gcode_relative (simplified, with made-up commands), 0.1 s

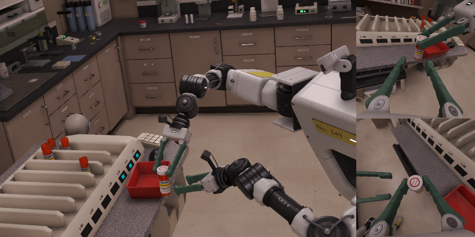R 543 -425 177, 67 29 -68, 40 -92 0, 40. L 517 -327 152, 37 -85 -38, -92 -40 0, 57. Camera 1216 997 1030, -43 -81 -39, -85 51 -12

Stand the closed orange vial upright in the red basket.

T1 G91 G1 X-3.3 Y-20.5 Z0.1 A0.0 B0.0 C-2.1 S1.3
T2 G91 G1 X-2.9 Y6.3 Z2.9
